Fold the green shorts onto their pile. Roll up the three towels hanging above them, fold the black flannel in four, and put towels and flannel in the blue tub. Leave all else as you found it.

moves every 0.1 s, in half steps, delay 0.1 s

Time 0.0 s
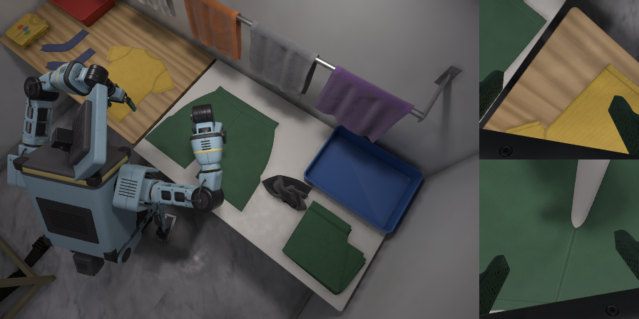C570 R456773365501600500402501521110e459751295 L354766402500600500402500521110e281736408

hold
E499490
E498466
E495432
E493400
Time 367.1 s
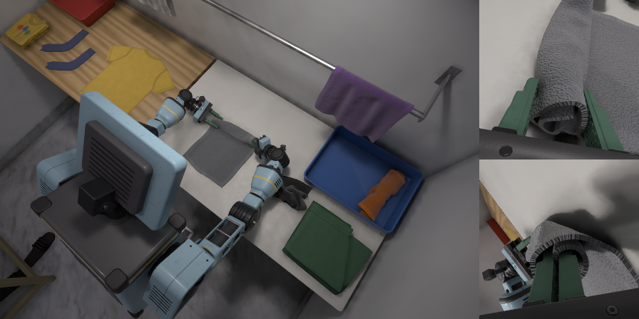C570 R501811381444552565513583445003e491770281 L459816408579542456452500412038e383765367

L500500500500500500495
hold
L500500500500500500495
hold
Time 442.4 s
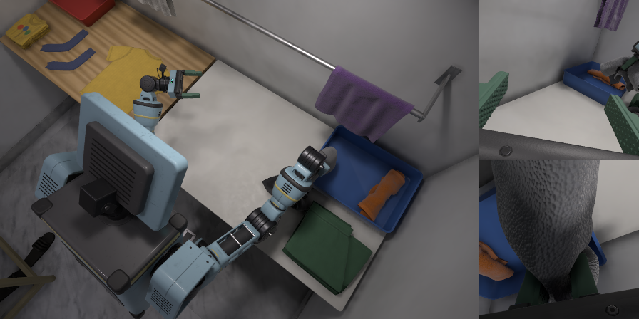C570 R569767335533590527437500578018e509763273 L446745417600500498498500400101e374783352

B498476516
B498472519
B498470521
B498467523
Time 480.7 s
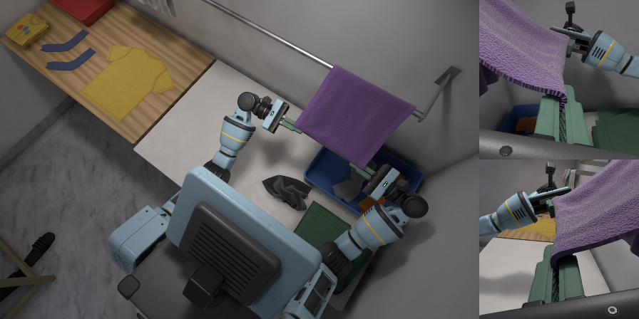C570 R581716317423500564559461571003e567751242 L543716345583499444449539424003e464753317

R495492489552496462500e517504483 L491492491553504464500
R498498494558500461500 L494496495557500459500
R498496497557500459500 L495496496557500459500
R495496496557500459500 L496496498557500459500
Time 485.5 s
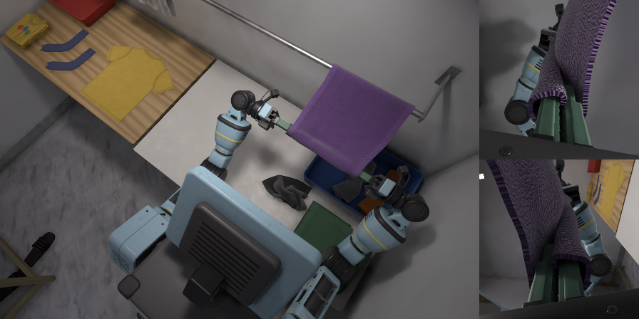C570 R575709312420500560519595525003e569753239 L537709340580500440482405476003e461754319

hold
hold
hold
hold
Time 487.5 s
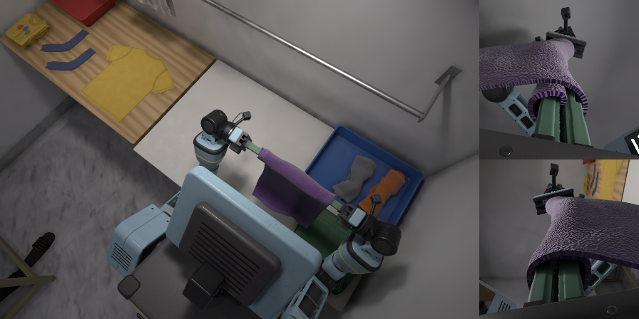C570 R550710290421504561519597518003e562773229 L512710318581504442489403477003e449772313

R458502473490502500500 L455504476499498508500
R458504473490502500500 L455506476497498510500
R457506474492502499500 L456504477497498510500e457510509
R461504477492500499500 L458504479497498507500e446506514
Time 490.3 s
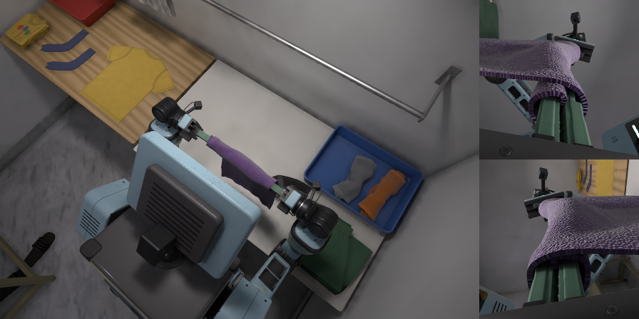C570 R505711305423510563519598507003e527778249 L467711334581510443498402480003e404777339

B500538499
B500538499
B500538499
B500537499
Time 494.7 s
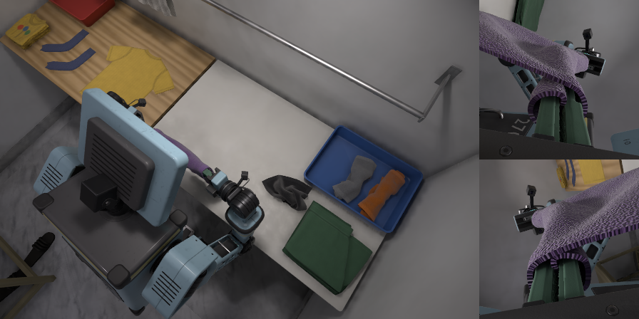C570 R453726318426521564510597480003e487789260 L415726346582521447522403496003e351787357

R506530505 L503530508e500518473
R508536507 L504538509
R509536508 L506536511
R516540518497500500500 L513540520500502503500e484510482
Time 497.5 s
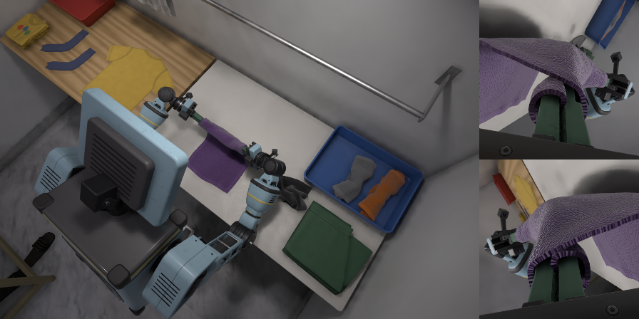C570 R486786362432542560516588456003e488787264 L448786391577542453547412497003e358785359

R525542534495506496500 L524544535502494506500
R524542532495506496500 L524544535502494506500
R524544532495506496500 L522544533502494506500
R526544531493506498500 L522544533502494506500
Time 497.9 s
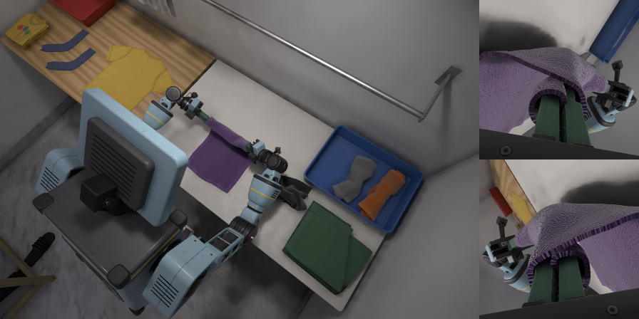C570 R491795369435545561516587453003e489784269 L453795398577546456550413498003e363782361

R527544532493506498500 L522542533502494506500
R525544534495506496500 L524542535502494506500
R525542534495506496500 L524544535500494507500
R524542532495506496500 L522544533500494507500
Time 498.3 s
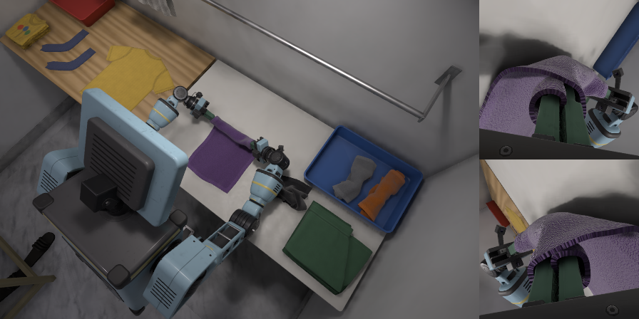C570 R497805377439549562515584449003e491777277 L459806406577549459554416500003e371777365

R523540530495506496500 L520540530502496506500
R514526519 L512524519
L503508508
R502502499499500498500 L498502501501498502500
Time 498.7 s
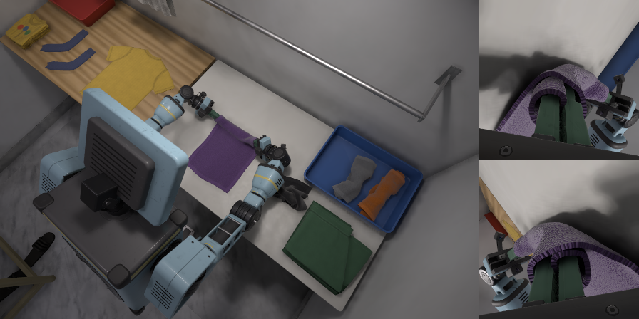C570 R500811381441551563515583447003e491772282 L462811410577551461555417501003e377771368

L498500501
R502500499
L498500501501500502510
L500500500501500502505
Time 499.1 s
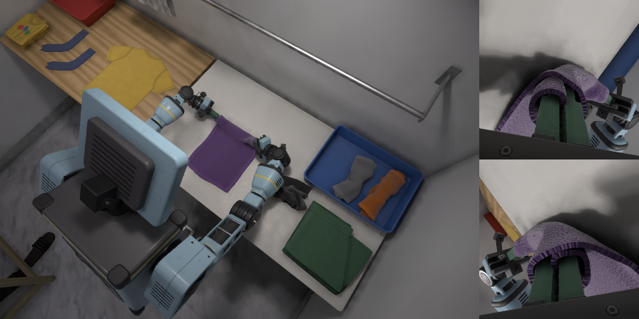C570 R500811381441551562515583446003e491771283 L462811410577551462556417501004e376772368

hold
L503500498498500501505
hold
hold
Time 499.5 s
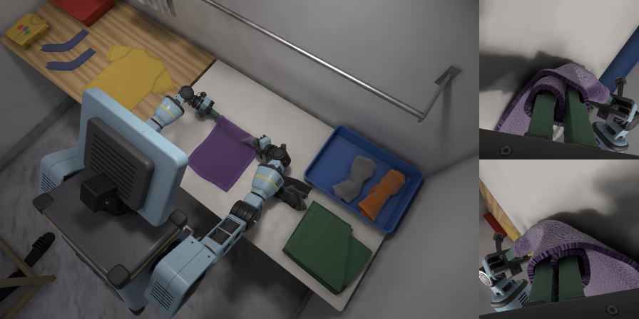C570 R501811381441551562515583446003e492771282 L462811409576552462556417501011e377772368

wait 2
L498498501
L489494506
L480490510
L475488514
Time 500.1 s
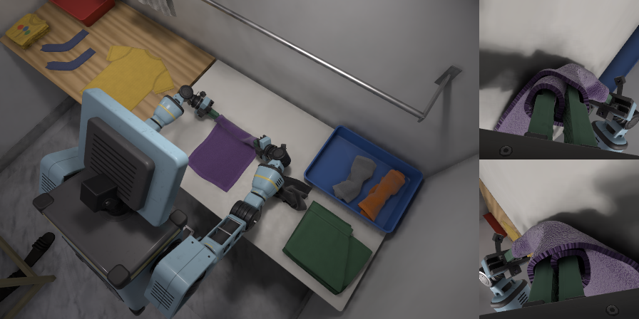C570 R501811381441551562515583446003e492771282 L461810410576552461556417501011e376772368

L472486513
L474484512
L475486514
L475486514
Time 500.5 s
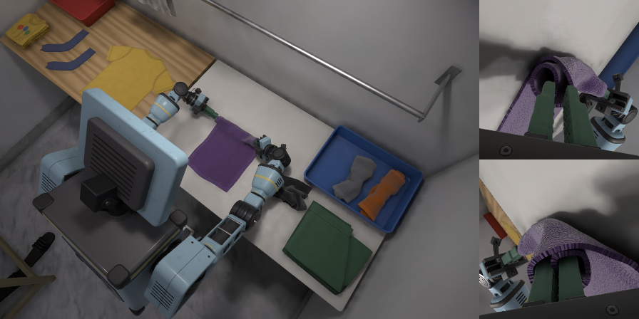C570 R501811381441551562515583446003e492771282 L455807413576552462556417501011e371772369

L472486513
L474486512
L474486512
L474486512
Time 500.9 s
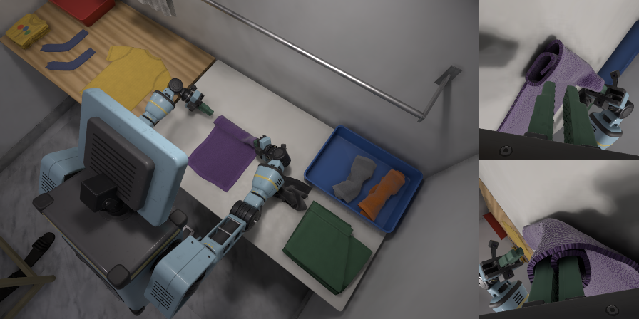C570 R501811381441551562515583446003e492771282 L449804416576552461556417501011e368772371

L477486512
L486492508
hold
hold
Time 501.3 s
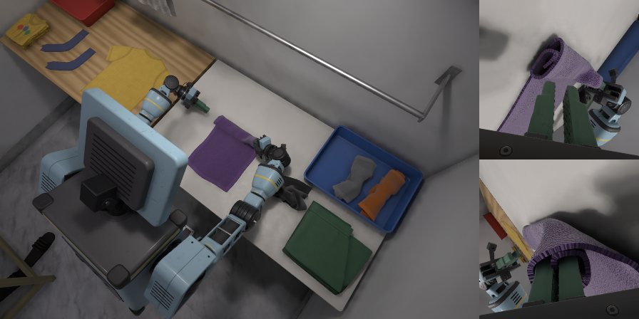C570 R501811381441551562515583446003e492771282 L446802418576552461556417501011e366771372

hold
hold
hold
L502500499
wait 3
L502498499474480515508
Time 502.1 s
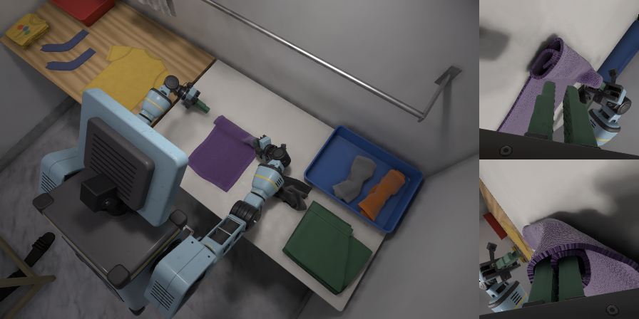C570 R501811381441551562515583446003e492771282 L446802418576552461556417501011e366771372

L503498498448462531515
L503498498438454537500
L503496498438454537507
L503496498439452538500
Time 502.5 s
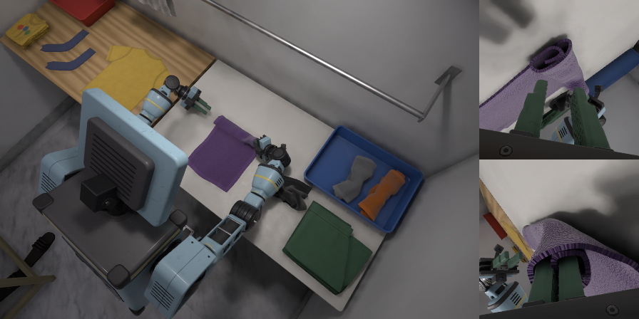C570 R501811381441551562515583446003e492771282 L446802417575554462566435537026e366772371

L505496496439452538507
L505496496436454538500
L505496496438454537505
L506498495438452534500
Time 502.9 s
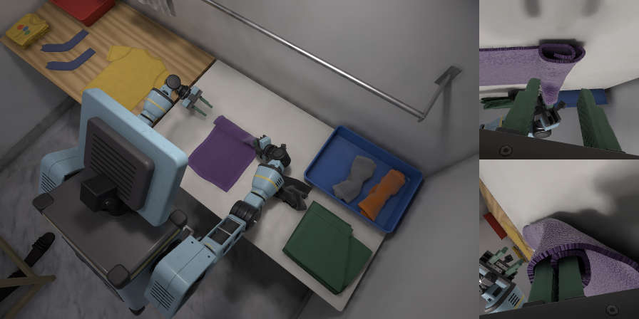C570 R501811381441551562515583446003e492771282 L447801417572558462557481580040e368771371

L510500493437452532505
L510500493438452531500
L511498492440452533505
L511500492438452531500
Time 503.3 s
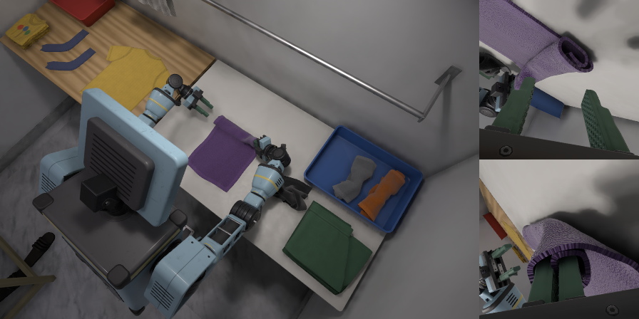C570 R501811381441551562515583446003e492771282 L449801415571558460519538590055e371771370

L512500493438450531505
L511502492438450531500
L511500492440452530505
L510500493440452530500
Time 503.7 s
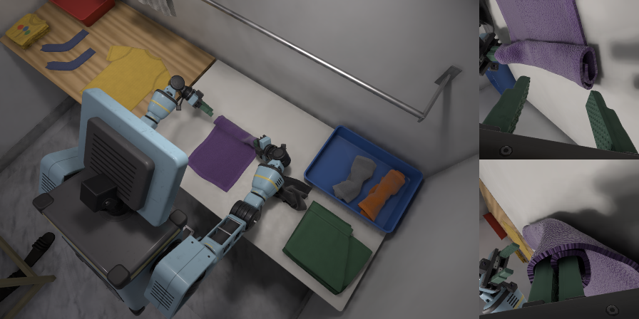C570 R501811381441551562515583446003e492771282 L452801414572557460477574563065e374772368

L511500492438452531504
L514502489438456531500
L518504487439458528504
L519504486439458528500
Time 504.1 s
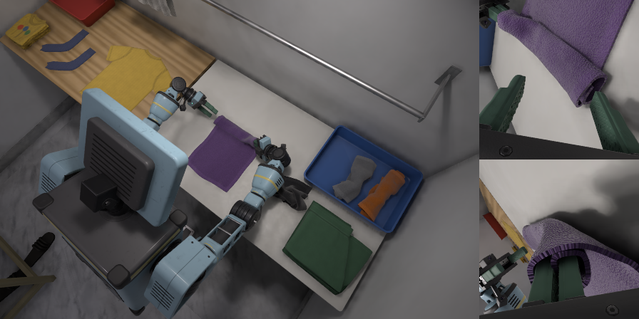C570 R501811381441551562515583446003e492771282 L454801412573555459444582512073e377773367

L519504486439458528504
L520502487440460527500
L519504486438460527504
L519504488438458527500
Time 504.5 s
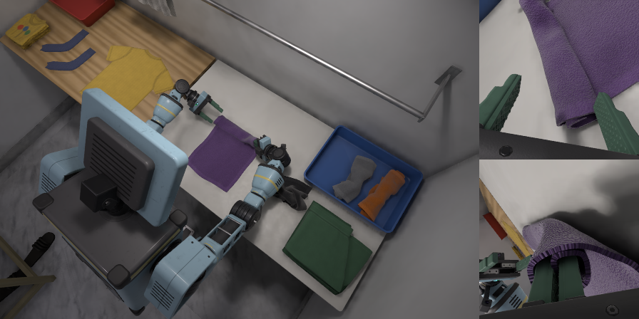C570 R501811381441551562515583446003e492771282 L458802409574552457433566465077e380773365

L518504487440458527504
L519502486440460527500
L519506486442462526500
L512516493458474517500
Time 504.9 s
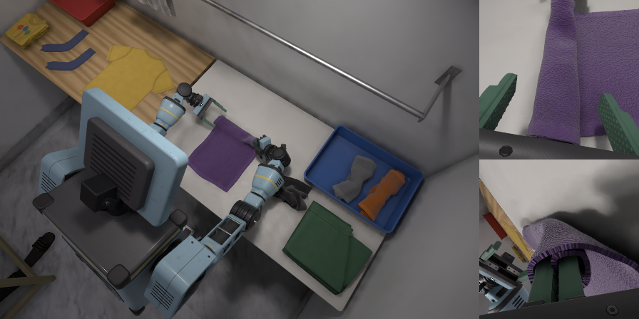C570 R501811381441551562515583446003e492771282 L462802406577548457441527424085e383775362

L503524498476486505500
L498528501486492501500
L500530500487494500500
L500524500
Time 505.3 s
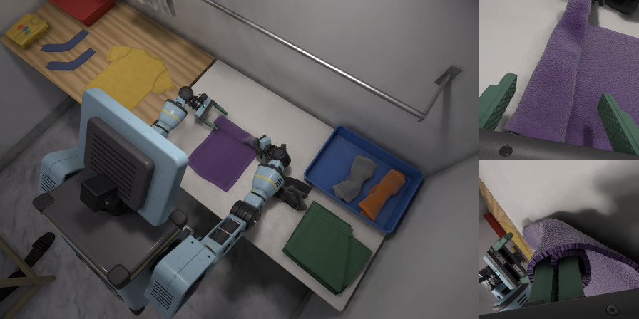C570 R501811381441551562515583446003e492771282 L464807405579544457451503413085e384775361

L500522500497500500500
L498520501
L498520501
L500520500
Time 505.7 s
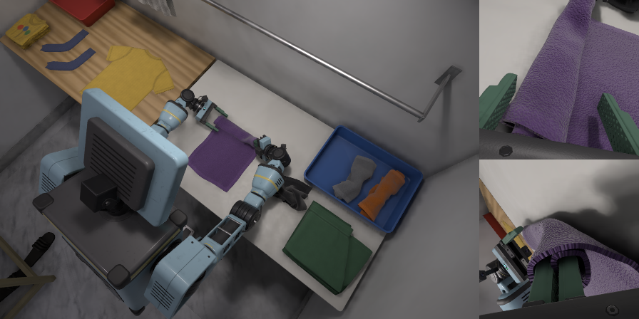C570 R501811381441551562515583446003e492771282 L464812405580542456452500412085e384773363

L500518500
L500512500
hold
hold
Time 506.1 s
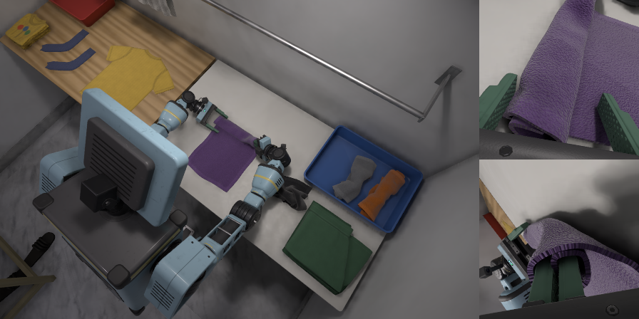C570 R501811381441551562515583446003e492771282 L464815405580542456452500412085e384772364

hold
L500500500500500500495
hold
L500500500500500500495
hold
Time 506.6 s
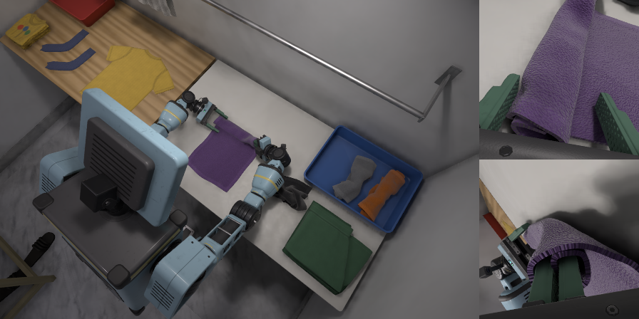C570 R501811381441551562515583446003e492771282 L464815405580542456452500412075e384772364

L500500500500500500497
hold
L500500500500500500495
hold
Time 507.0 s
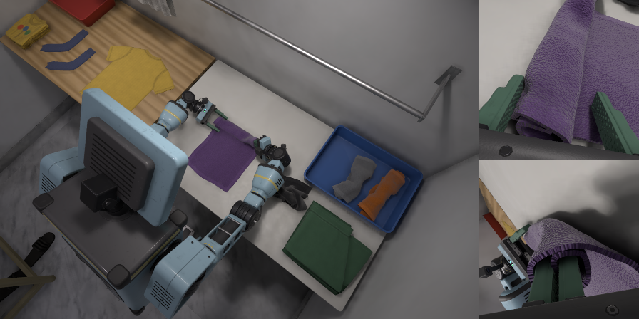C570 R501811381441551562515583446003e492771282 L464815405580542456452500412067e384772364

L501500502500500500495
hold
L500500500500500500497
hold
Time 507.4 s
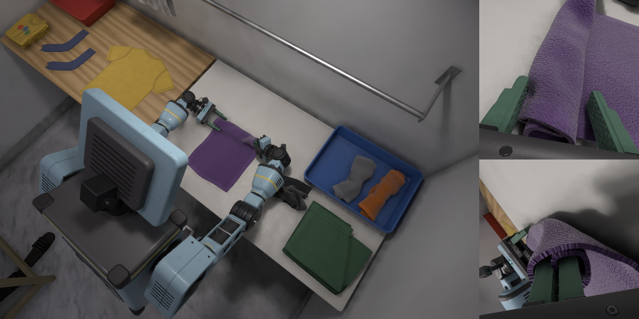C570 R501811381441551562515583446003e492771282 L464815405580542456452500412062e384771364

hold
L502500499500500500495
hold
L501500502500500500495
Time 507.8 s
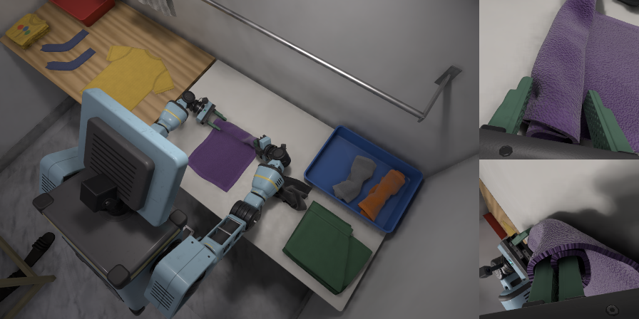C570 R501811381441551562515583446003e492771282 L464815405580542456452500412054e384772364

hold
hold
L500500500500500500495
hold
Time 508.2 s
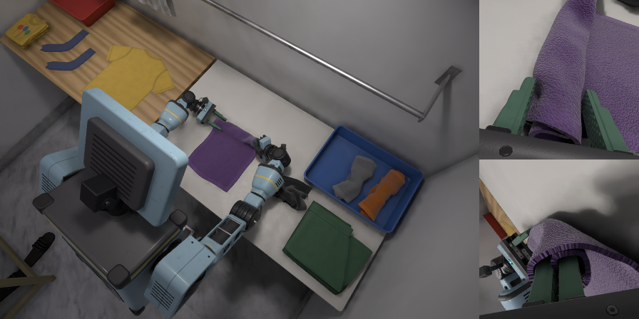C570 R501811381441551562515583446003e492771282 L464815405580542456452500412049e385771364

L500500500500500500495
hold
L500502500500500500497
hold
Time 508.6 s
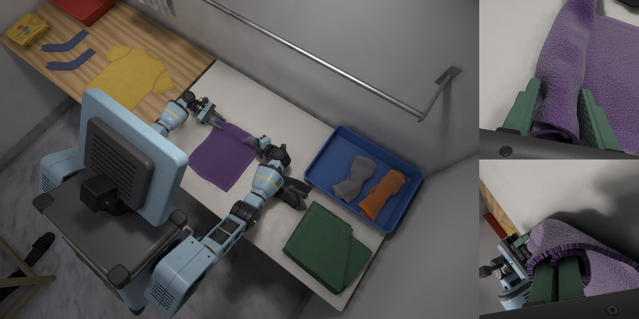C570 R501811381441551562515583446003e492771282 L464815405580542456452500412039e385771364

hold
L500500500501500502495
hold
L500500500500500500495
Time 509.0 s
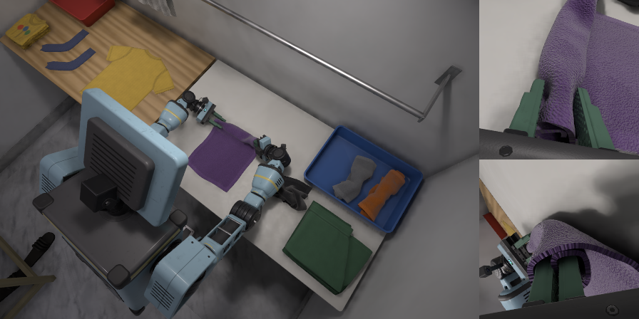C570 R501811381441551562515583446003e492771282 L464815405580542457452500412031e385771364

hold
L500500500500500500497
hold
hold
